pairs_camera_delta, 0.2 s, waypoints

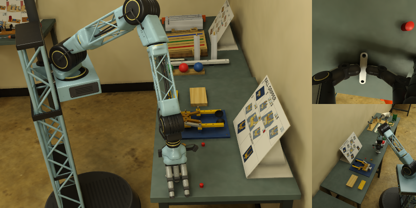R 84 311 1619, 8 85 52, 9 52 -85, 11, tips 0 -20 157, 30 122 159, 0 14 158, -30 121 160. Camera 1113, -7 -85 -52

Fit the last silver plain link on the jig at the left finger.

position x=-1 y=-15 z=-7 rotation rx=+0.0 ry=+0.0 rz=+0.1 grip=-11 thumb thumb_x=+0 thumb_y=+12 thumb_z=-7 index index_x=+0 index_y=-10 index_z=+8 middle middle_x=+0 middle_y=-21 middle_z=-12 ring ring_x=+0 ring_y=-10 ring_z=+8
